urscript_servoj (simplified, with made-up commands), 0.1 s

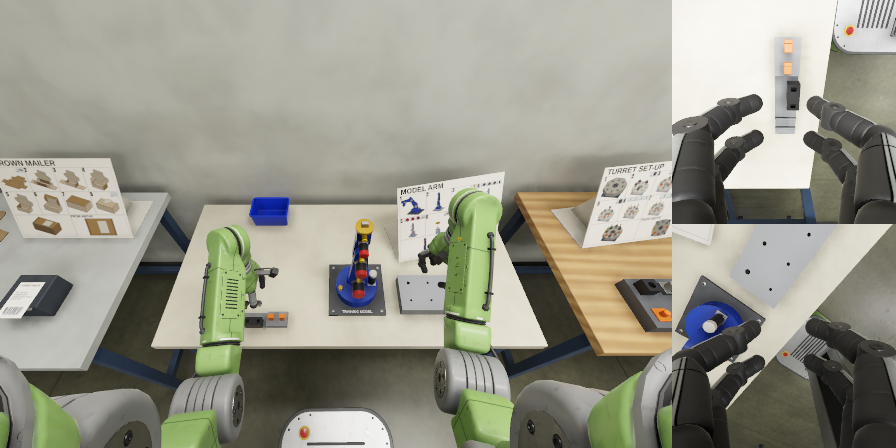R joints 11 -10 50 77 110 159 -120, 466 -274 300, -1 0 -100, -78 -63 0, 38, tips 18 -27 146, 18 27 147, -18 26 147, -18 -27 146. L joints 6 -13 41 73 134 128 128, 454 236 199, -2 0 -100, -100 1 2, 37, tips 18 27 146, 18 -27 147, -18 -27 146, -18 27 146. Torso joints 835. Base. Head 0 52. Camera 108 -1 975, 61 0 -79, -1 -100 0
right: servoj([0.1972, -0.1789, 0.8640, 1.3459, 1.9278, 2.7752, -2.0880])
right: rq_move(178)
right: set_thumb([0.018, -0.027, 0.146])
right: set_index([0.018, 0.027, 0.147])
right: set_middle([-0.018, 0.026, 0.147])
right: set_ring([-0.018, -0.027, 0.146])
left: servoj([0.1012, -0.2299, 0.7181, 1.2821, 2.3407, 2.2369, 2.2300])
left: rq_move(179)
left: set_thumb([0.018, 0.027, 0.146])
left: set_index([0.018, -0.027, 0.147])
left: set_middle([-0.018, -0.027, 0.146])
left: set_ring([-0.018, 0.027, 0.146])
set_torso([0.835])
set_base([0.000, 0.000, 0.0000])
set_head([-0.0064, 0.9091])

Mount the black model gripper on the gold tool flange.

right: servoj([0.1966, -0.1780, 0.8636, 1.3451, 1.9273, 2.7749, -2.0876])
right: rq_move(177)
right: set_index([0.018, 0.028, 0.147])
right: set_middle([-0.018, 0.027, 0.147])
right: set_ring([-0.018, -0.026, 0.147])
left: servoj([0.1754, -0.1971, 0.5666, 1.2602, 2.4755, 2.0065, 2.2813])
left: set_middle([-0.018, -0.027, 0.147])
left: set_ring([-0.018, 0.027, 0.147])
set_base([0.000, 0.000, 0.0001])
